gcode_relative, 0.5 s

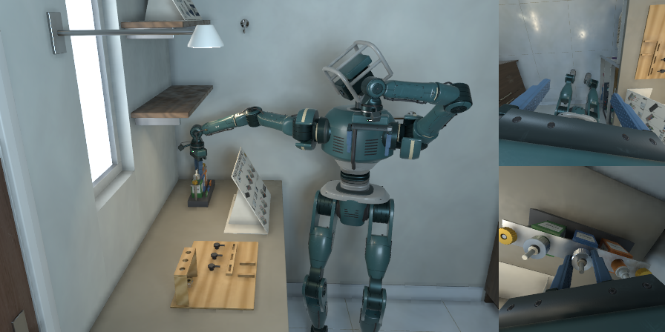R -24 -783 939, 0 -1 -100, -67 -74 1, 33. L 411 68 1261, 0 0 -100, 0 -100 0, 110. Base. Camera 1791 144 1683, -89 -32 -34, -33 94 -1

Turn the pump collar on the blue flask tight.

T1 G91 G1 X0.5 Y0.3 Z-0.4 A-0.1 B0.0 C-54.0 S27.5
